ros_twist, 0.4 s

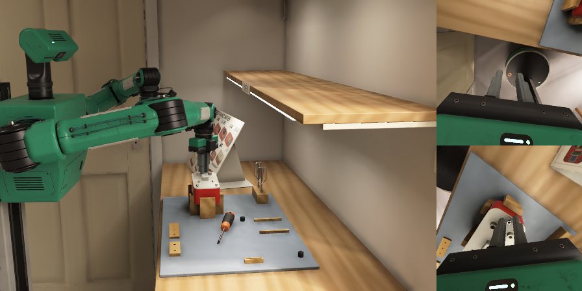R 550 188 125, -2 1 -100, 63 78 0, 15. L 343 340 238, 0 0 -100, 11 -99 0, 26. Base. Camera 595 -1499 577, 0 98 -21, 100 -1 -1

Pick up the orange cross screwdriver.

right_twist: {linear: {x: 0.010, y: -0.046, z: 0.055}, angular: {x: 0.00, y: -0.01, z: -0.17}}
right_gripper: {position: 0.050}
left_twist: {linear: {x: 0.000, y: 0.000, z: 0.000}, angular: {x: 0.00, y: 0.00, z: 0.00}}
left_gripper: {position: 0.026}
cmd_vel: {linear: {x: 0.000, y: 0.000}, angular: {z: 0.000}}
